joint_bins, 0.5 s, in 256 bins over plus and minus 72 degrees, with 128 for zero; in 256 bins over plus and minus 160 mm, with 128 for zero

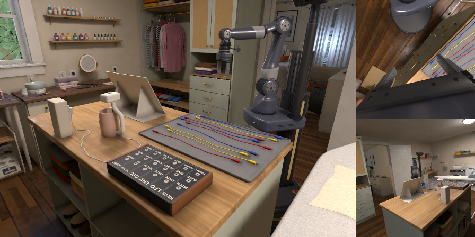R joints 9 -1 93 0 88 -9, 354 -44 271, 0 0 -100, 0 100 0, 110. Torso joints 459. Base. Camera 939 1251 470, -21 -92 -34, -97 22 -1

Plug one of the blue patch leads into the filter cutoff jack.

128 128 128 128 128 128 255 128 193 78 155
